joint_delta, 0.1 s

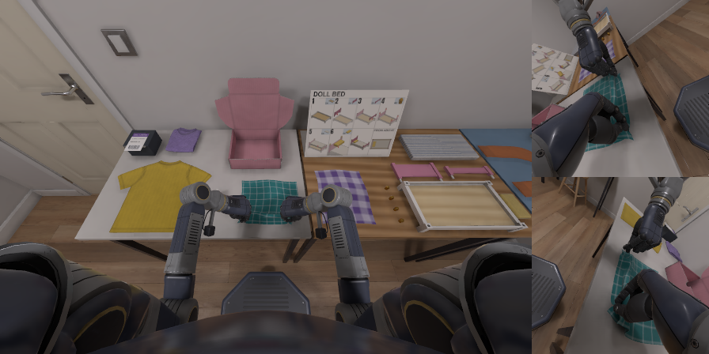R joints -12 -2 10 99 36 -87 -74, 359 -88 809, 0 0 -100, 22 98 0, 0, tips 14 41 124, 16 54 126, 6 44 67, -10 41 59, -21 40 54. L joints -17 0 15 98 36 -89 -76, 362 89 809, 0 0 -100, -19 98 0, 0, tips 12 -54 119, 22 -42 120, 7 -45 63, -10 -43 56, -22 -42 51. Torso joints 637. Base. Head 0 56. Camera 103 0 1486, 56 0 -83, 0 -100 0

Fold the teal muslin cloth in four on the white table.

R500500500499500500500500t502507498i501492497m500500507r500499506l500499505 L500500500500500499500500t505494497i498506497m500500500r500500500l500500499 B500500500
